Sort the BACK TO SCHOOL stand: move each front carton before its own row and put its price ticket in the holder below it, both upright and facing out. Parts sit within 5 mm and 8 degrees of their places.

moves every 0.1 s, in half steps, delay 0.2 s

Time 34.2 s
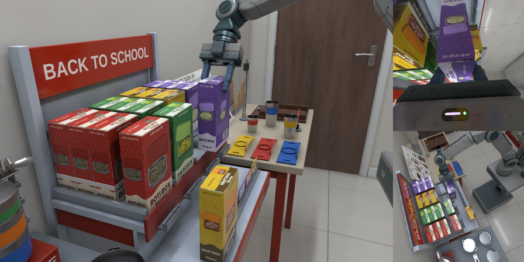C521 R515546449475582448590500456054e606471442

R523498517500558498500
R517498521500560498500
R511500522500560498500
R509500522500560500500
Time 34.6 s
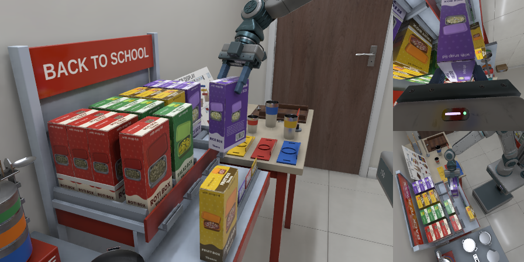C521 R521546451458582461568500426054e617464434

R509500524502560500500
R507500524502560500500
R507498526500562500500
R507498526500562500500
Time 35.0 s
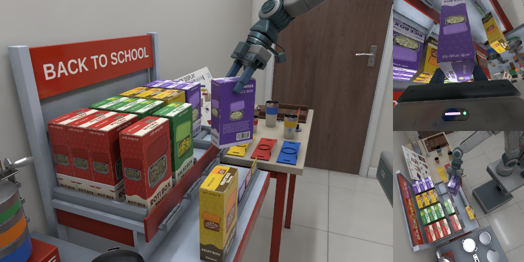C521 R523547457444582486524500403054e624460426

R509498526500560500500
R509500526500560500500
R509500526500558500500
R509498524500558500500
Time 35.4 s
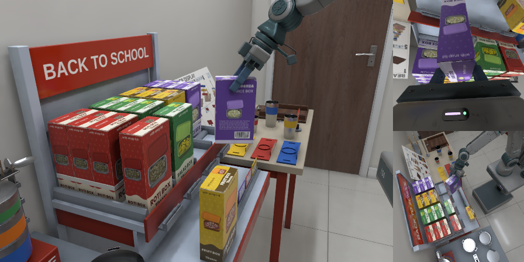C521 R525547462444582511480500402054e627458420

R511500522498558500500
R511502522498560500500
R513502525500562500500
R513500527500562500500
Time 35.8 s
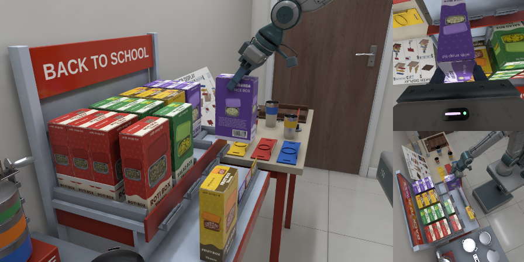C521 R527547467452582530447500415054e625459415

R513500527500562500500
R513500527500562500500
R513500523500562500500
R513500523500562500500
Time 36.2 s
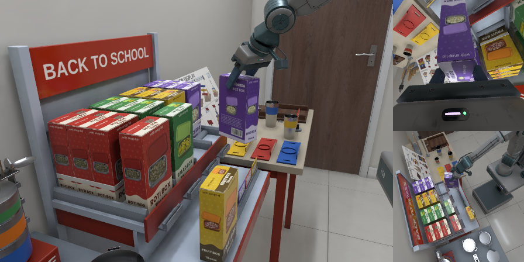C521 R529547472470582548416500446054e618461410

R511502522500562500500
R507502524500562500500
R503502524502562500500
R497502524502558500500
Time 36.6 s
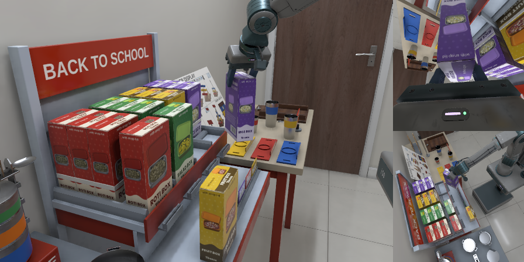C521 R532547477494582557401500489054e606466407

R489502526500554500500
R471502529500542500500
R451502532500528500500
R435502533500514500500
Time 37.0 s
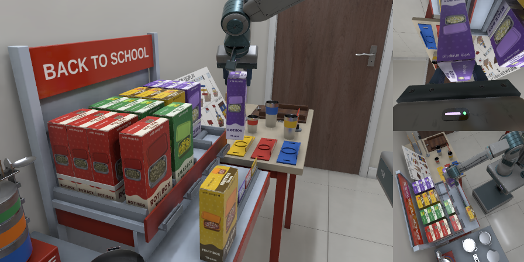C521 R531547482517582555405500530054e590475408

R425502535
R433502529
R447502522
R472500511
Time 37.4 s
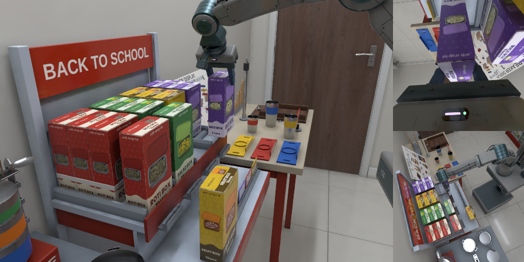C521 R515548490523582553408501539054e577488415

R490498506
hold
hold
R502516500
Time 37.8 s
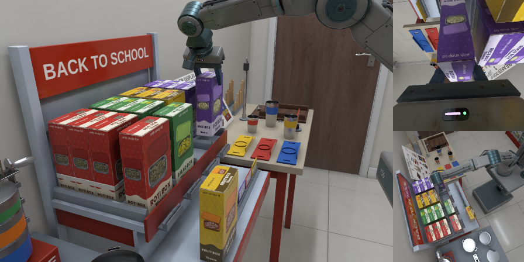C521 R511548491522582553408500538054e574491417

R502534502500502500500
R500540502
R500534500
R502530498
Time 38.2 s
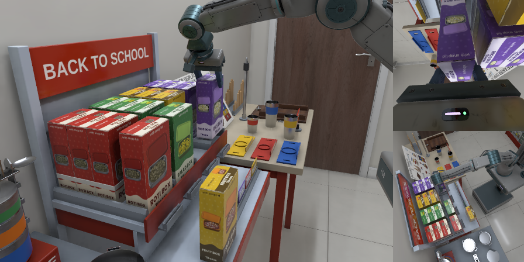C521 R511553492523582553408500539054e573493417

R502524498
R500514500
hold
hold
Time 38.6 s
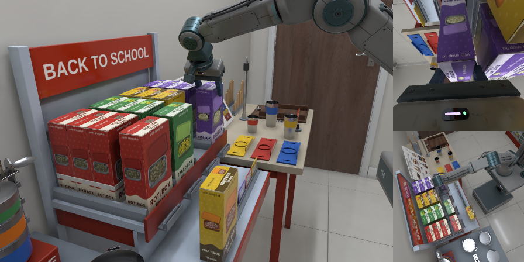C521 R512558492523582553408500539054e572494416

R500502502498500500511
hold
hold
hold
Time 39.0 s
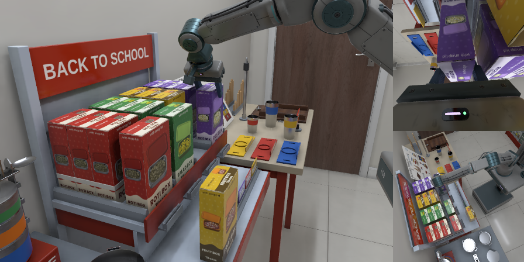C521 R512559492523582552408501539065e572494417

R500496496
R493478486
R487454469
R486440455498500502500
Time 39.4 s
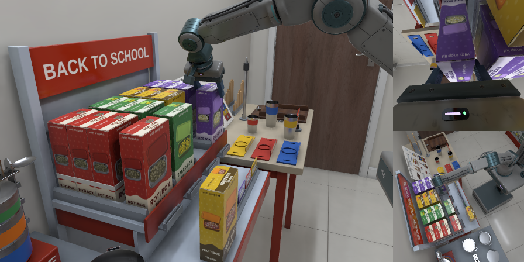C521 R511557491523582552408501539065e572494416

R490442448496500504500
R505462432486500505500
R521484415476500509500
R534498399467500513500
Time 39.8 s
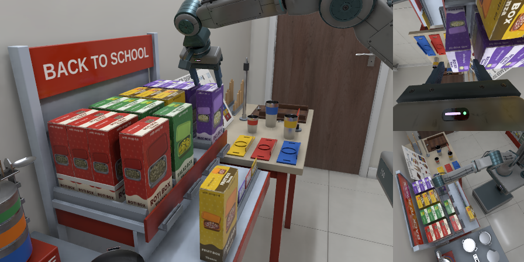C521 R510546477520586547408500539065e576489413

R538504391461500516500
R537510385459502516500
R533516385457502516500
R521530385455500518500
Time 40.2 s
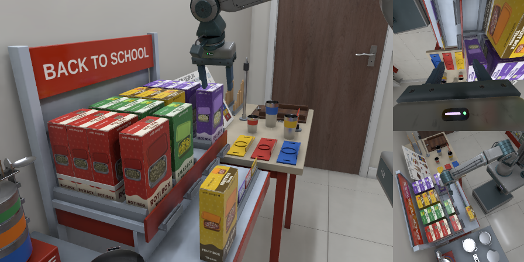C521 R516547457511596525408500539065e590476409

R511542386453500518500
R498554392453500518500
R488562395455502518500
R484566399455502518500
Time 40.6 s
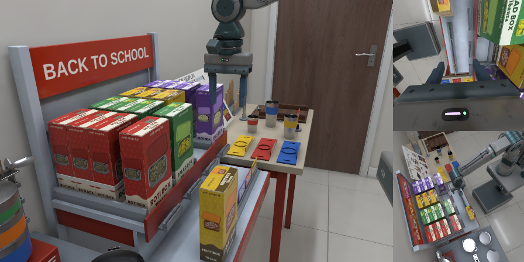C521 R519555434498600494408500539065e599469410

R486564401455500518503
R486562405455500518500
R488558411459500518500
R489546429467502515500e477516513
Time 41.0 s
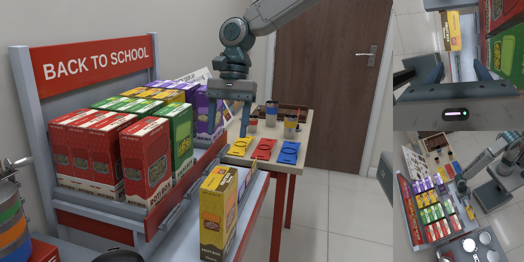C521 R516568413485592464408501539068e597470413

R492532452478502509500
R495518476488500506500
hold
hold
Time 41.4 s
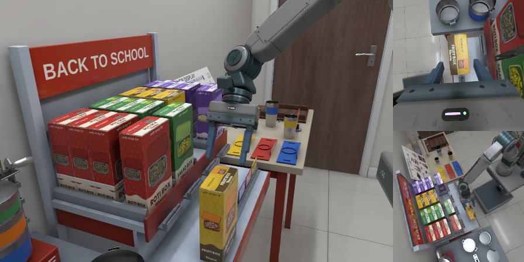C521 R514576401478583449408500540068e594473415

hold
R494514492498498500500
R489528484
R489536478500498500500
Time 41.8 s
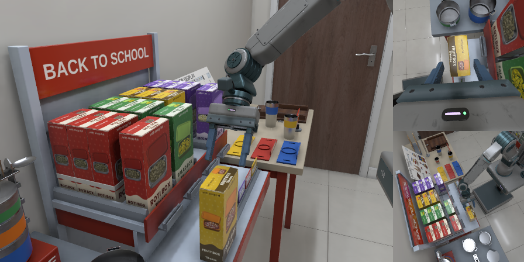C521 R514576401478583448408500539068e593473415

R491534478
R493532480
R491532482
R493530482
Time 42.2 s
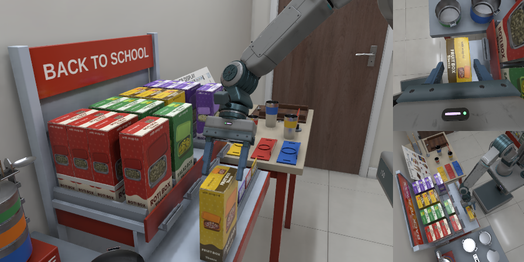C521 R511585396479583448408500538068e588477415

R495524484
hold
R498504498
hold
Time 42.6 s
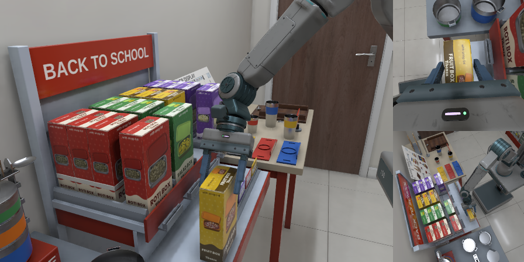C521 R510589393479583448408500538068e585480414

R500500500500500500484
hold
hold
hold
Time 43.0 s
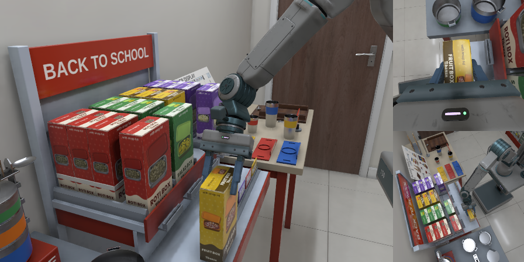C521 R510589393479583448408500538054e585480414

R502498500500500500497
R502498500500500500497
R500498500500500500497
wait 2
R500472500
R500444500
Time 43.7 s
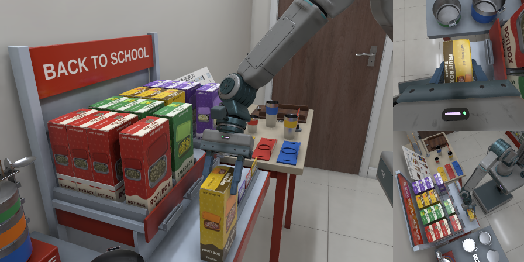C521 R510589393479583448408500538054e585480414

R502424500
R502422506
R501428528
R504438554
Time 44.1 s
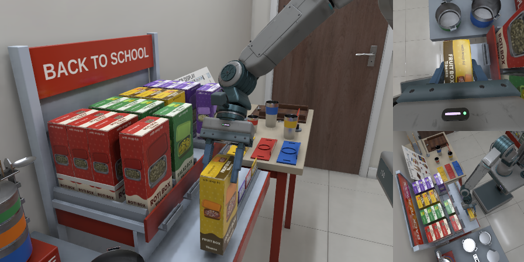C521 R510575393479583448408500538054e592474413

R505448578
R504454594
R506456600
R506458602
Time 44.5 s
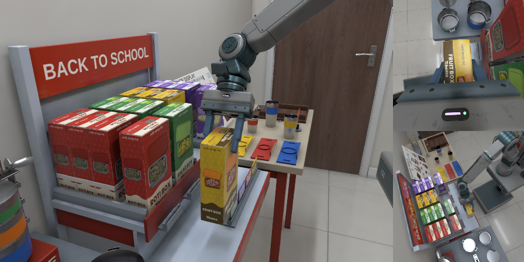C521 R511564408479583448408500538054e596471417

R506458602500502500500
R506460602
R506458600
R500460600
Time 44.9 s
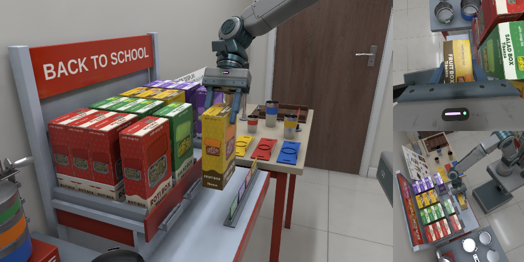C521 R513555429478583448408501539054e597471424

R484466591
R465476581
R443488562
R430496545
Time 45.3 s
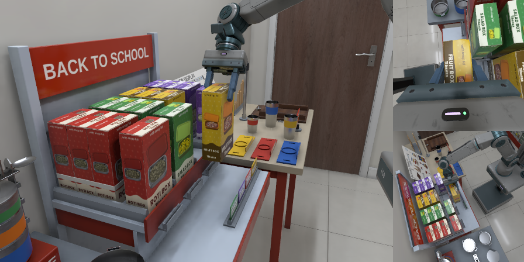C521 R511548447478583448408501539054e593476432

R437500529
R453500520
R476500511
hold
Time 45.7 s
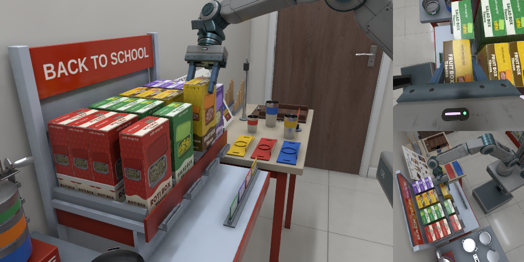C521 R498547456479583448408501539054e583488439

hold
hold
R500516498
R502534498500498502500
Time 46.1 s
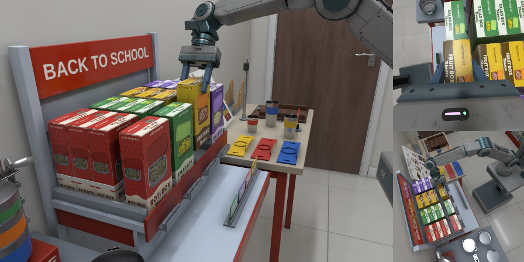C521 R497548457479583448408501539054e582489440

R502542498
R502536498
R502530498
R500524500
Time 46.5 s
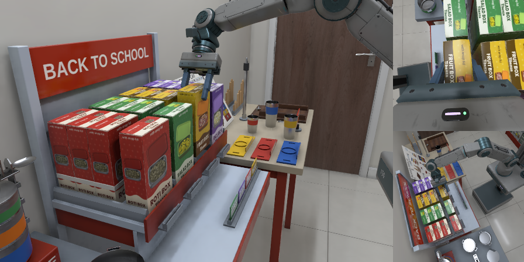C521 R497555456478583448408500538054e581490440

R500514500
hold
hold
hold
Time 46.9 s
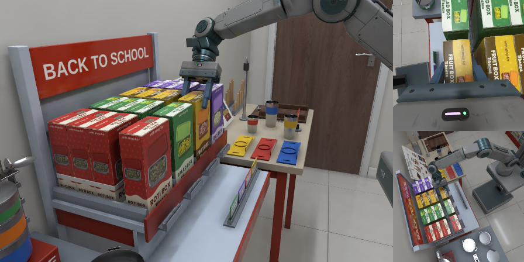C521 R497559456478583448408500538054e581490440

R500498500500500500511
hold
hold
hold
R502498504
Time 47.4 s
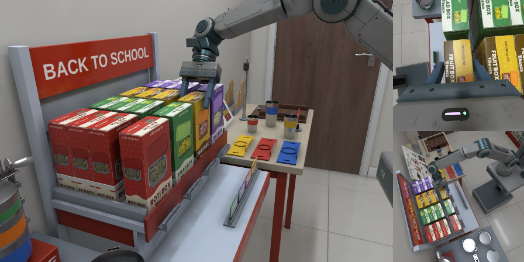C521 R497558456478583448408500538065e581490440

R505478514
R513456529
R519440537500502500500
R526440539500506500500
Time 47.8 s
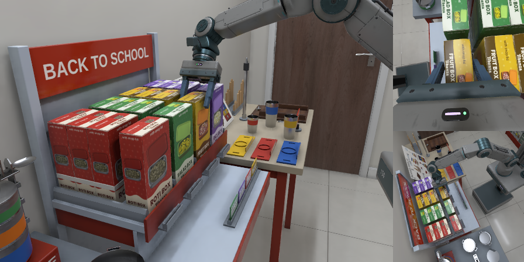C521 R498554459478583448408500538065e582490441

R543454526500518498500
R563472515500532498500
R584482503500544500500e584412447
R596492502502554500500
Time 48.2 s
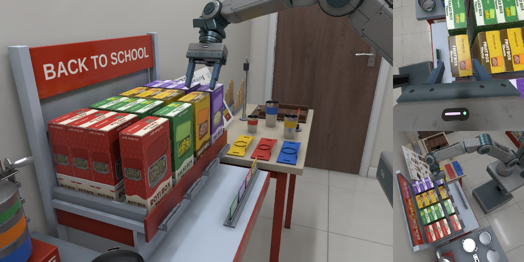C521 R505545465474583450412501547065e591481440

R596510504502558498500
R590526506500560498500
R580544509500560498500
R576556511502560498500
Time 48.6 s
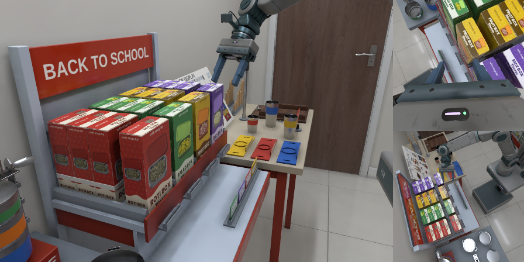C521 R526546465455583467440500580065e610465428

R571564515502560496500
R567570515500560496500
R561580516500558498500
R555590520500556498503
